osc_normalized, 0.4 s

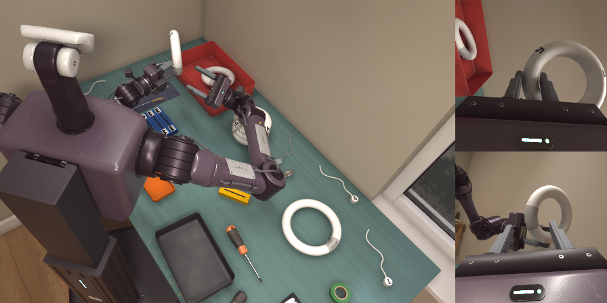R 502 -143 268, -4 90 43, 93 -13 36, 65. L 554 -61 259, 84 -54 11, -13 -1 99, 31. Base. Camera -386 -398 1134, 58 7 -81, 23 -97 8

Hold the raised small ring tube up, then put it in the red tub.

[-0.010, 0.161, 0.082, 0.000, 0.000, 0.000, -0.19, 0.000, 0.000, 0.000, 0.000, 0.000, 0.000, 1.00, 0.000, 0.000, 0.000]
